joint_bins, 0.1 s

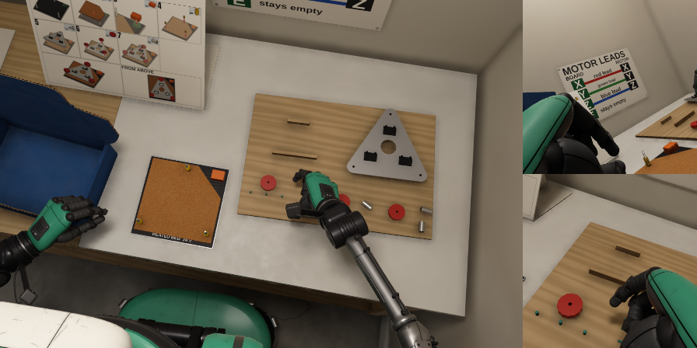R joints 1 79 -27 115 65 -29 43, 421 -275 78, -2 43 -90, 100 -2 -3, 48, tips 15 4 125, 15 89 125, 6 44 74, -10 40 66, -22 40 59. L joints -7 84 -48 131 -113 -33 172, 314 130 133, 43 -63 -64, -60 34 -73, 0, tips 15 -36 125, 16 -57 125, 6 -44 74, -10 -40 66, -22 -39 60. Torso joints 364. Base. Camera 124 -239 1146, 30 4 -95, 12 -99 0

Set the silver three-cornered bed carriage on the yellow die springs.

136 124 128 115 140 121 109 126 128 128 128 128 128 128 128 128 128 128 128 128 128 128 128 128 128 128 128 128 128 128 0 128 128 128 128 128 128 128 128 128 128 128 128 128 128 128 128 128 128 128
